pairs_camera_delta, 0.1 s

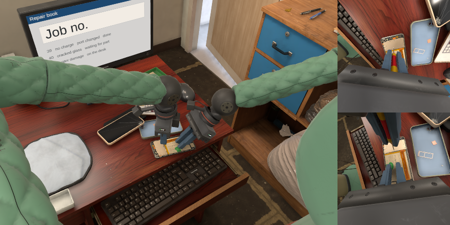R 41 104 1029, -67 66 35, -33 -68 65, 13. L -15 85 995, -4 70 71, 14 -70 70, 13. Base. Camera 824, 4 -70 -71

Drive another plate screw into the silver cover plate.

R: position x=+0 y=+4 z=+4 rotation rx=-0.1 ry=+0.3 rz=-0.4 | L: position x=+0 y=-3 z=-4 rotation rx=+0.3 ry=+0.1 rz=+0.6 grip=-13 | base forward=+0 left=+0 turn_left=+0.0
